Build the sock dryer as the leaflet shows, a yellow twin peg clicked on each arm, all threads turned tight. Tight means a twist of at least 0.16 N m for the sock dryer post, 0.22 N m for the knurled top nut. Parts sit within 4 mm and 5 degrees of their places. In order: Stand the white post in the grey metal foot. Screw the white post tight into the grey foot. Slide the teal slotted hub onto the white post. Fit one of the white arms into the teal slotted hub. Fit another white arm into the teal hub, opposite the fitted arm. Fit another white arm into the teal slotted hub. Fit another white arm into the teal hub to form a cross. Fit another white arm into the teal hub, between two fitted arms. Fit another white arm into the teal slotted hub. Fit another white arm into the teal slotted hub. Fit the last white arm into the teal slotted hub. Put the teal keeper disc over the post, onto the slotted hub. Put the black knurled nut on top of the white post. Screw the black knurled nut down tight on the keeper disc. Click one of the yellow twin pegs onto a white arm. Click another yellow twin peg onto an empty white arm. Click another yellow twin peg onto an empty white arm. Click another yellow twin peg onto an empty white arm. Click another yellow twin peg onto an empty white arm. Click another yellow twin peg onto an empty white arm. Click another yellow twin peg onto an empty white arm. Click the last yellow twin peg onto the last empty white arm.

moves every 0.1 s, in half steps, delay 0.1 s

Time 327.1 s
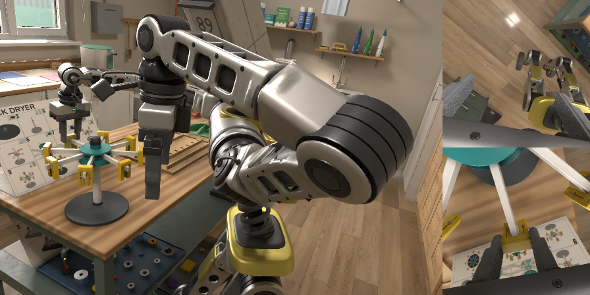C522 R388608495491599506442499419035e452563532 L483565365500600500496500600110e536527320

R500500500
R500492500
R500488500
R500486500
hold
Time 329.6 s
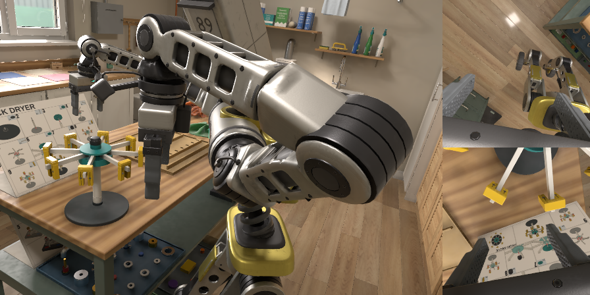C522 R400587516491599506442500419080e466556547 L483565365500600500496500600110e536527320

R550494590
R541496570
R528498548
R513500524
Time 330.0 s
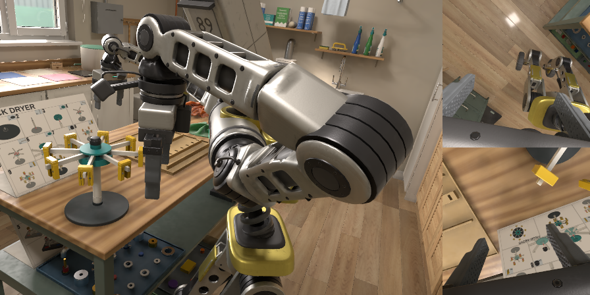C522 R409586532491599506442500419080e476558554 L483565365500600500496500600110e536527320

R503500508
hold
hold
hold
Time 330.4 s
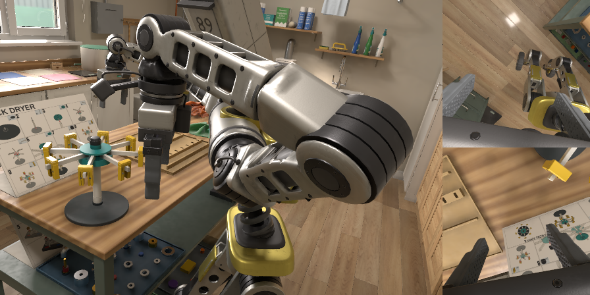C522 R411586535492599506442500419080e478559555 L483565365500600500496500600110e536527320

hold
hold
hold
hold
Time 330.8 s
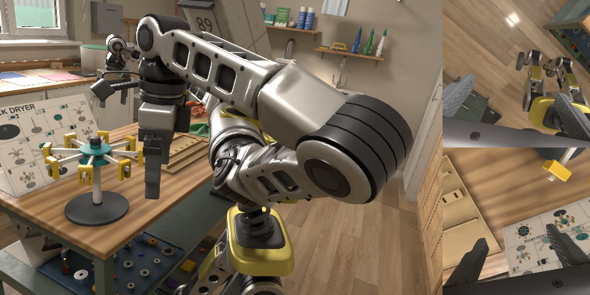C522 R410586535492599506442500419080e478559555 L483565365500600500496500600110e536527320

hold
hold
hold
hold
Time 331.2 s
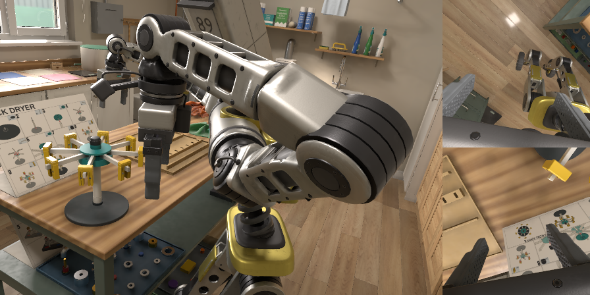C522 R410586535492599506442500419080e478559555 L483565365500600500496500600110e536527320

done
